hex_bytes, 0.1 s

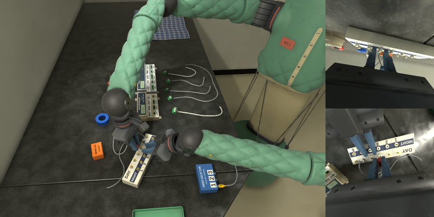R -92 678 474, 22 97 -7, -34 0 -94, 11. L -55 722 492, -74 61 27, -34 0 -94, 19. Camera 765, 1 71 70, 100 -1 0

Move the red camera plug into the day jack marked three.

7EF80684D800800800FFF800800800800800800D2C
